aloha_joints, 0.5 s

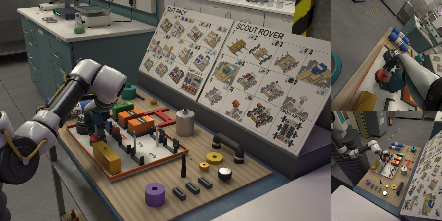R joints 6 10 108 40 -90 -51, 425 -186 26, 3 -1 -100, 50 87 1, 41, tips 16 16 125, 25 72 126, 6 73 125, -10 43 56, -22 42 51. Torso joints 445. Base. Camera -321 -795 535, 81 41 -42, 45 -89 0
[0.106, 0.167, 1.880, 0.694, -1.563, -0.899, 0.43, 0.016, 0.016, 0.125, 0.025, 0.072, 0.126, 0.006, 0.073, 0.125, -0.010, 0.043, 0.056, -0.022, 0.042, 0.051, 0.445, 0.000, 0.000, 0.000]

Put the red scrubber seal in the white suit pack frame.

[0.102, 0.164, 1.864, 0.691, -1.546, -0.913, 0.29, 0.016, 0.017, 0.124, 0.024, 0.072, 0.126, 0.006, 0.073, 0.125, -0.010, 0.043, 0.056, -0.021, 0.041, 0.051, 0.445, 0.000, 0.000, 0.000]
